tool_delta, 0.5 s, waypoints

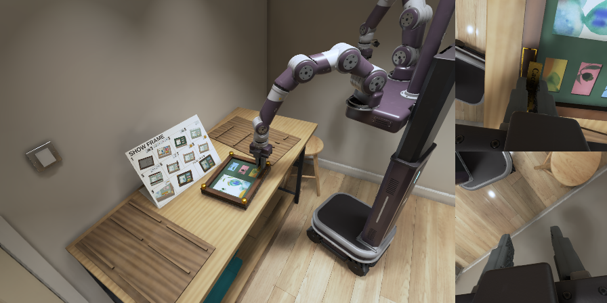R 727 552 1448, -1 100 0, -48 -1 87, 50. L 90 773 902, -1 100 0, -84 -1 54, 14. Base. Camera 870, -6 60 80, 100 9 0

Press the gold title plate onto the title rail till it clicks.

R500500500500500500500 L516493509501501494494 B500500500
